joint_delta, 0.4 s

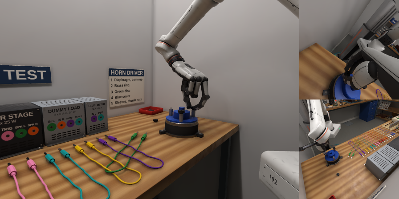R joints 59 33 84 -53 121 122, 262 -451 914, -1 0 -100, -76 65 0, 16, tips 20 47 176, 34 85 177, 9 85 177, -15 61 80, -31 59 72. Torso joints 465. Base. Camera 422 260 1038, 4 -99 -14, -100 -4 0

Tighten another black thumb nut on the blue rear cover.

R611522464738513855485t503515496i499495499m500496498r500500500l501499500 B500500500
